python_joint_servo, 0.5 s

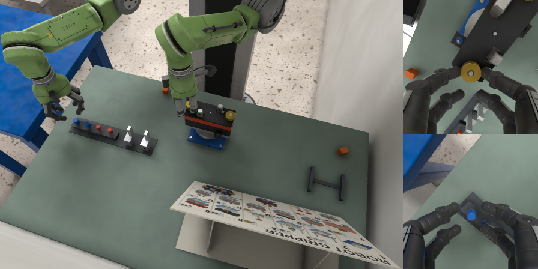R joints 18 1 35 66 135 127 -20, 498 -337 880, 0 0 -100, -72 70 0, 29, tips 19 -23 146, 18 22 146, -18 22 147, -18 -23 147. L joints -29 -12 42 84 118 150 0, 406 13 931, 0 0 -100, 85 53 0, 25, tips 18 20 147, 18 -21 148, -18 -17 147, -18 16 147. Torso joints 800. Base. Camera 834 206 1603, -46 -15 -88, -30 95 -1
right.servo_j([0.321, 0.018, 0.617, 1.146, 2.350, 2.222, -0.342])
right.gripper.move(0.029)
right.move_thumb(0.019, -0.023, 0.146)
right.move_index(0.018, 0.022, 0.146)
right.move_middle(-0.018, 0.022, 0.147)
right.move_ring(-0.018, -0.023, 0.147)
left.servo_j([-0.514, -0.216, 0.736, 1.463, 2.059, 2.624, -0.006])
left.gripper.move(0.025)
left.move_thumb(0.018, 0.020, 0.147)
left.move_index(0.018, -0.021, 0.148)
left.move_middle(-0.018, -0.017, 0.147)
left.move_ring(-0.018, 0.016, 0.147)
torso.move(0.800)
base.move(0.000, 0.000, 0.000)

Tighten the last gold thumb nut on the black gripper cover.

right.move_thumb(0.018, -0.023, 0.146)
right.move_index(0.018, 0.023, 0.146)
right.move_middle(-0.018, 0.023, 0.146)
right.move_ring(-0.018, -0.023, 0.146)
left.servo_j([-0.540, -0.389, 0.966, 1.351, 2.151, 2.507, -1.028])
left.gripper.move(0.008)
left.move_thumb(0.019, 0.005, 0.141)
left.move_index(0.018, 0.000, 0.139)
left.move_middle(-0.018, 0.000, 0.139)
left.move_ring(-0.018, -0.001, 0.140)
